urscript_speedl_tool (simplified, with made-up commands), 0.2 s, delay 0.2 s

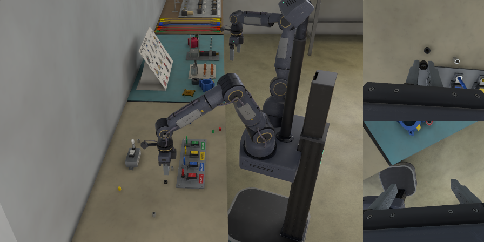R 290 931 2036, 0 100 0, 43 0 90, 110. L -98 1092 1213, 0 100 0, 8 0 100, 17. Base. Camera 1177, -2 57 82, 100 3 0

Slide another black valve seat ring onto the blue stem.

right: speedl(in_tool([0.000, 0.002, 0.001, 0.00, 0.00, 0.00]), a=5)
right: rq_move(0)
left: speedl(in_tool([-0.108, 0.193, -0.017, 0.00, 0.00, 0.00]), a=5)
left: rq_move(223)
set_base([0.000, 0.000, 0.00])
